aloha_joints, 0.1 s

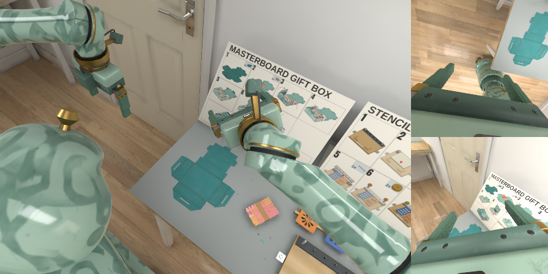R joints 135 45 -97 123 82 -48 46, 543 -36 330, 64 63 -44, 77 -56 32, 110. L joints 146 58 -102 120 164 -124 105, 407 254 261, 0 0 -100, 0 -100 0, 110. Torso joints 208. Base. Camera 176 -185 748, 49 30 -82, 59 -81 6
[2.556, 1.015, -1.786, 2.096, 2.861, -2.159, 1.838, 1.00, 2.358, 0.780, -1.691, 2.143, 1.436, -0.846, 0.800, 1.00, 0.208, 0.000, 0.000, 0.000]

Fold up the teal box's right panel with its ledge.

[2.559, 1.015, -1.786, 2.095, 2.863, -2.161, 1.839, 1.00, 2.365, 0.813, -1.715, 2.176, 1.751, -1.130, 1.098, 1.00, 0.207, 0.000, 0.000, 0.000]
